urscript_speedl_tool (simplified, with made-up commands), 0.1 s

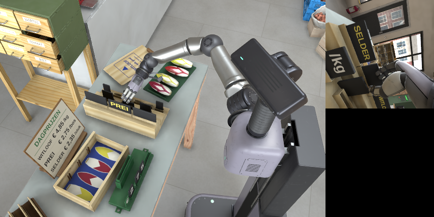R -154 1134 906, -50 84 -19, -26 -35 -90, 30, tips 13 18 105, 18 61 106, 3 60 105, -11 61 102. Base. Camera 2123, 0 80 60, 100 0 0

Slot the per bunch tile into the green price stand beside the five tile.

speedl(in_tool([0.019, -0.012, 0.028, 0.14, 0.07, -0.14]), a=5)
rq_move(191)
set_thumb([0.000, 0.029, 0.000])
set_index([0.000, -0.030, 0.000])
set_middle([0.000, -0.026, 0.000])
set_ring([0.000, -0.025, 0.000])
set_base([0.000, 0.000, 0.00])
